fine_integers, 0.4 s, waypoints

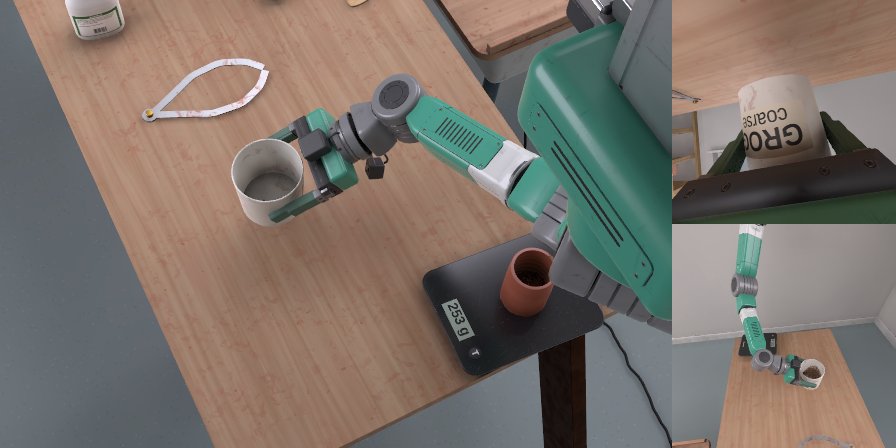R 477 136 104, 14 88 -45, -99 12 -6, 91. Camera -204 362 1352, 41 -20 -89, -44 -90 0
47663,13581,10398,-14476,15803,8235,9116

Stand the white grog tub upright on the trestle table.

48243,14306,5797,-13627,16248,8652,8589
